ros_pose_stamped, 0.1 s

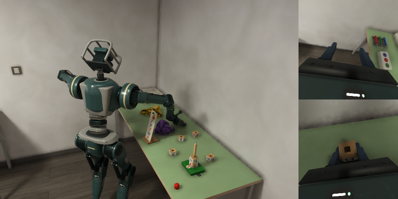R 613 -476 19, 66 -49 -57, -59 -80 0, 44. L 524 435 226, 62 53 -57, 66 -75 1, 70. Base. Camera -1165 -859 1013, 85 35 -39, 39 -92 2
right_pose: {position: {x: 0.6132, y: -0.4763, z: 0.0192}, orientation: {x: 0.842, y: -0.278, z: 0.439, w: 0.144}}
right_gripper: {position: 0.0444}
left_pose: {position: {x: 0.5236, y: 0.4352, z: 0.2263}, orientation: {x: -0.830, y: -0.312, z: -0.435, w: 0.159}}
left_gripper: {position: 0.0700}
base: {forward: 0.0000, left: 0.0000, turn_left: 0.000}

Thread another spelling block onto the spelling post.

right_pose: {position: {x: 0.6124, y: -0.4767, z: 0.0257}, orientation: {x: 0.842, y: -0.280, z: 0.439, w: 0.145}}
right_gripper: {position: 0.0385}
left_pose: {position: {x: 0.5236, y: 0.4352, z: 0.2262}, orientation: {x: -0.830, y: -0.312, z: -0.435, w: 0.159}}
